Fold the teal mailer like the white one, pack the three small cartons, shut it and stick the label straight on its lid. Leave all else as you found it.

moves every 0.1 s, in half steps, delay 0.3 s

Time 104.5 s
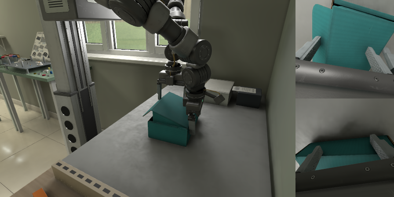C524 R546599404511598518458521412110e493490378 L526584431498600501590502458103e533481481

L498436503486502473500
L502414501482500468500
L500406500482500465500e514434497
L497404501483500466500e503432483
L492412502485500467500e491436473
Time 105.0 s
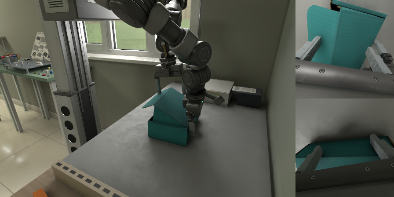C524 R546600404510598518458521412110e493491378 L526574432514599493588485456103e537476484

L489430503488500474500e483442466
L487448506491500480500e475442461
L492472505496500488500e482462472
L496490502e490484486
hold
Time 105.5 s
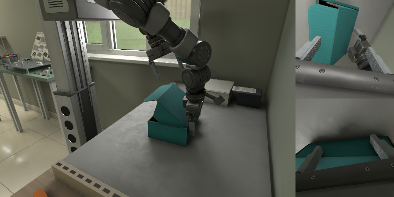C524 R546600404511598518458521412110e493490378 L524553432539590480581457460103e537460480

L501502503500500500500
hold
hold
L493516503507500511507
L487536506513500525500
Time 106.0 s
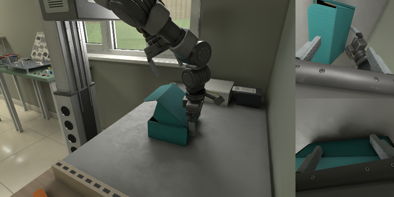C524 R546600404510598518458521412110e493491378 L524551433542588479579453461103e535455476

L482558510520500540500
R502500501 L479568511523500547500
L483574508520500543500
L488574504517500534500
L496564502509500520500
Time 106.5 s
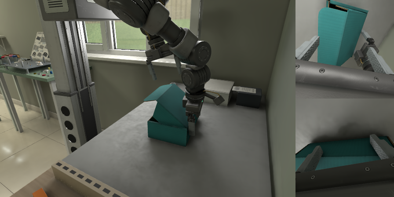C524 R546600404511598518458521412110e493491378 L521559434524596488586473457110e538460480

L500546500e490528496
L502524501
L500508500
L500500500500500500500
L500500500
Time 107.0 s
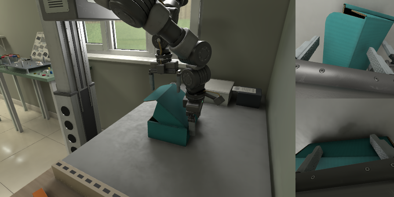C524 R546600404511598518458521412110e493490378 L519574435505600498589495455110e538472483

hold
L504502498
L510504495
L514508492499500497500
L513514494498500496500
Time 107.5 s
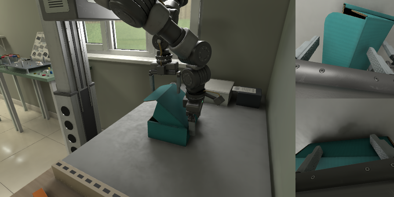C524 R546600404511598518458521412110e493491378 L519575435504600498589495455110e537472483

L511522493497500493500
L515526491495500490500
L521526489495500490500
L526528488495500492500e492530505
L530528486e491536506
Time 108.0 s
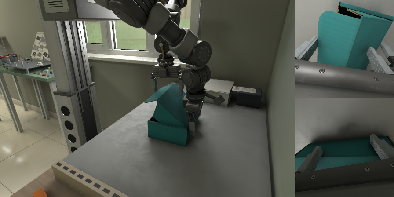C524 R546600404511598518458521412110e493491378 L522578433508600496589492455110e536474483

L533528485501500503500
L530526486505500508500
L526526485505500510500e479528489
L517524492505500510500e481530493
L509518496
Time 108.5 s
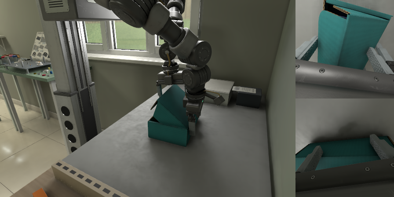C524 R546599404511598518458521412110e493491378 L529585430510599495589489455110e534481483

L503512499
hold
hold
hold
L493496503498498496500
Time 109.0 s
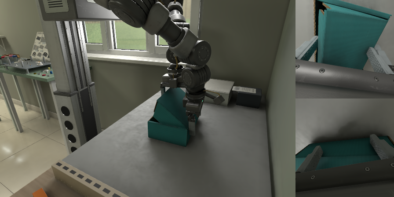C524 R546599404511598517457520412110e493491379 L532587428507600497589492455110e532485481

L484482507496498488493
L470468514494500487500
L460462520495500492474
L450456523497500493500
R499492502 L449448525497500493490
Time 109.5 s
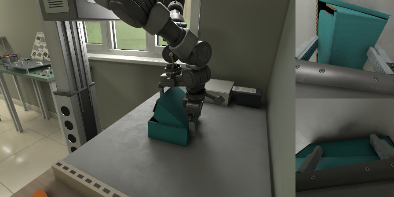C524 R546600404511598518458521412110e493491378 L530585429512599495589487456110e533484483

L466450517497500493490
R501496498 L486462508498500496490
R501508498 L504486498499500497490
L514500492
L513514494500502500490
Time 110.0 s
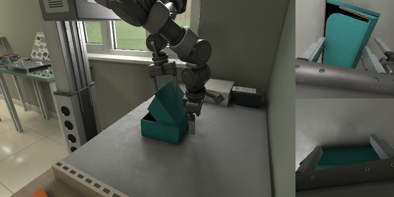C524 R546599404511598518458521412110e493490378 L520574434518598491588480457084e537479486

L514520492500502500490
L510530495502502501490
L509536496504502505490
L506542499505502508490
R504502498 L500546500505502510490
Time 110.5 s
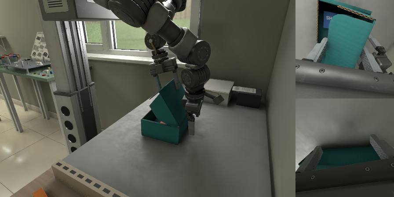C524 R545599404511598518458521412110e493491379 L524572432526596487586471458072e537477485

L493548503505502510490
L490546505505502510490
L487536506506502513490
L490530505508502517490
L493528503510502518490
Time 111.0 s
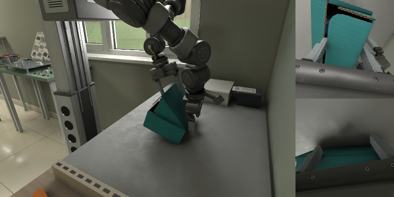C524 R546599404511598518458521412110e493491378 L527576431534593483583462459074e536481485

hold
hold
R502504497500500500500
hold
hold
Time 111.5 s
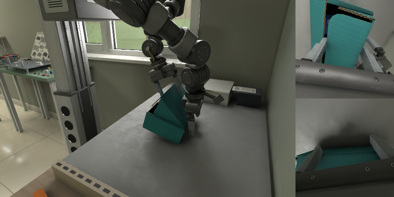C524 R545599404511598518458521412110e493491378 L526577431536592483583460460075e535482484

hold
L493512503508502514510e503494502
L492500505505502510506
L483502508505502510500
L475508513507500511507
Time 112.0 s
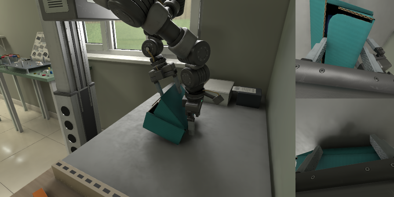C524 R545599404511598518458521412110e493491378 L526577431536592483583460460075e535482484

R501490503 L471504517503500507500
L467506519501500503503
L469510516
R500502500 L474512512501500506508
L478506510507500516500
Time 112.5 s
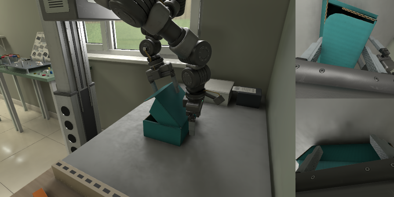C524 R546599404511598518458521412110e493490378 L521578434533593484583463459089e535482484

L482496510515500528512
L485484509523500543500
R500506500 L487480506524500548500e515476510
L488476504516500536500
L491472504
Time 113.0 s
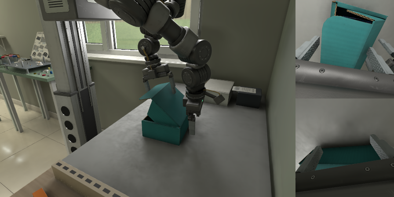C524 R546599404511598518458521412110e493490378 L516578436521597490587477457109e535483485

L496464502498500496500
L502458497494500487500e507462493
L504472498e504466490
L503488499
hold
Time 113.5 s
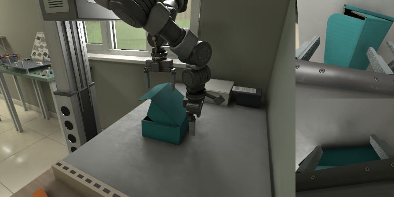C524 R546600404511598518458521412110e493490378 L514571437504600498590496456109e538478487

hold
hold
R492496505 L493498500498500496479
R487494506 L487494502495500490460
R481496507502502501500 L490494501494500487460
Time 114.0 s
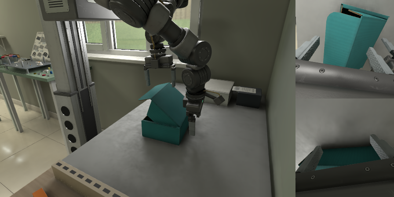C524 R546600404511598518458521412110e493490378 L514568437507600497589492456109e539474485

R480498509 L497496498494500487463
R480500509501500503500 L504504498495500490500
R485500509 L507510497
R488502509 L509518496500500500500
R490500508 L509522496
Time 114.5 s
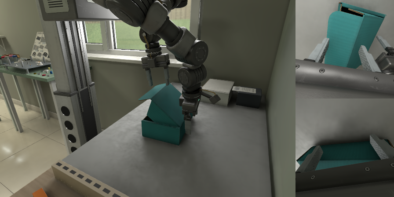C524 R542599405510598518457521412110e492490375 L513567437515599493588483456069e538473484

R493500503 L507520497497500493500
L506518499490500482500
L507516497487500475500
L510518495489500476500
L513520494492500483500
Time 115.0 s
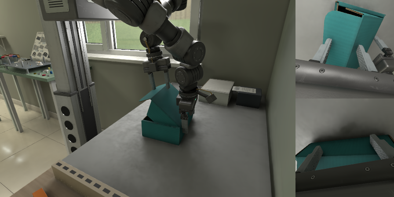C524 R540599407510598518457520412110e491490374 L515572436519598491588479457058e537476484

R499500502502500501500 L516524493495500490500
L516524493499500497500
L516524493502500501500
L510520495
L509516496
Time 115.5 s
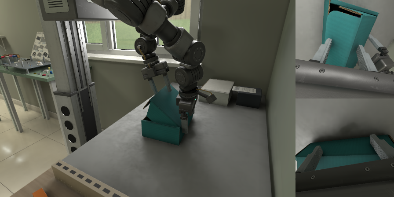C524 R540599407509598519457521412110e491490374 L517577435533593484583463459058e534480482

L507510497500500500500
R500500500500500500500 L504504498
hold
hold
L501504498498500496500
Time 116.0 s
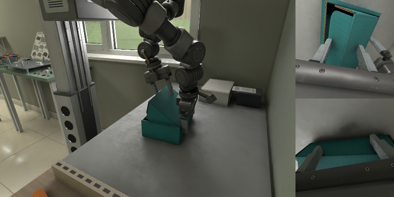C524 R540599407509598519457521412110e491490374 L519580434532594485584465458058e533483482

L501508498495500492500
L497514501493500489500e491528506
L493518503492500486500e488538509
L492522505494500487500e485542509
L491522504496500491508e486534508
L490518505502500504500
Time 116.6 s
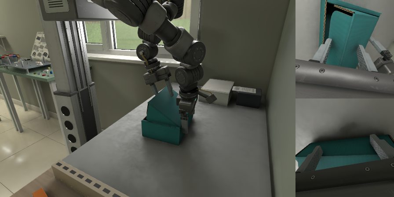C524 R540599406509598519457521412110e491490374 L519582434535592483582461459058e532485483

L489514507509500520525
L481512512516500531500
L473512514517500537513
R500500500 L468512513517500537500
L474514512515500533500
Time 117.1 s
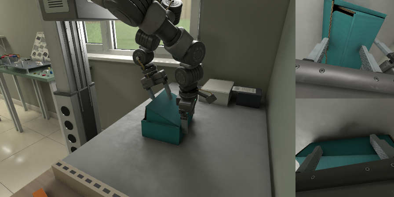C524 R540599407509598519457521412110e491490374 L517586435536592483582460459079e531492485

L480516509514500527500
L487518506511500524500
L493518503508500517500
L496516502506500513500
L499510502
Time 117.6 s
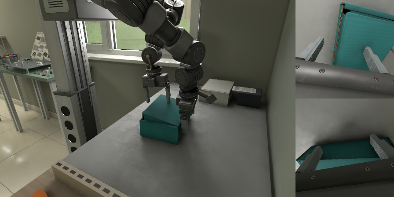C524 R540599407509598519457521412110e491490374 L511589438509599495589490456092e532492488

hold
hold
R502488497 L499474502
R504474493 L507448504500502500500
R504458490 L537438516499506497500e538450519
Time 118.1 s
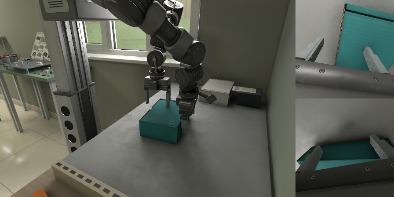C524 R540599407509598519457521412110e491490374 L510592438500600500590500456092e532494487

R499448490499504502460 L572454533500518496460e548448537
R496444491501526506460 L597472544497554489460e551448551
R495444490503552511460 L608488550494588482460e551448558
R483450489505570515460 L611498553496610476500
R470456488504578517460 L609498551501614472460
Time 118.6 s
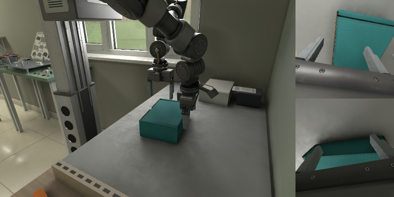C524 R540592405509598518456521413110e491485370 L517582441502600499587498451092e538486491

R454472490506582518460 L609498551506614468462
R446486492504584517460e466510464 L610496550508612468500e530472568
R442496495504584517460e465514466 L610498550512610465500e527488578
R441498496504584517461e465516469 L612498551516610463500e523486573
R446498497503582514500 L608500550520606461500e518486565
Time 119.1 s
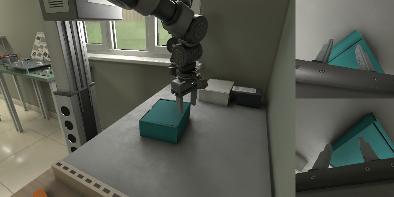C524 R535580402508598516414515451053e486482361 L544581454517598490518487402051e549474505

R445500494503578514500 L604498548524602458500e515482556
R454500495503566511500 L603498547526600458500e511496558
R464500497502550508500 L604496546530598455500e507500561
R480498497501530506500 L606498549534596453500e504512566
L605500551537596452500e500520568
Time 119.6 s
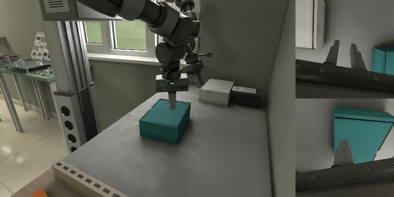C524 R521580401507599513402504519000e477486353 L571581466535592480432510427025e554470522

R499500502 L606500549541594450500e496532568
L608500550544592448500e490538565
L609498549534566457500e487540555
L608498550519534477500e487536532
L606502549
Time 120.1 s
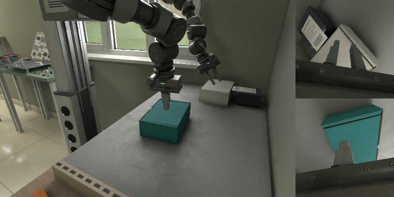C524 R516579401506599512409500542000e474487351 L597580478550582471415553506025e555473537

L609510549501502498500
L591518540
L564524530
L533518516
L511508505
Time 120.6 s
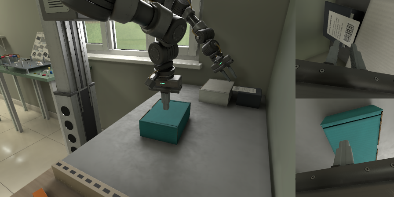C524 R516579401506599512409500542000e474487351 L624580490556577468434564539025e552482542

L502500501500500500500
hold
hold
hold
hold
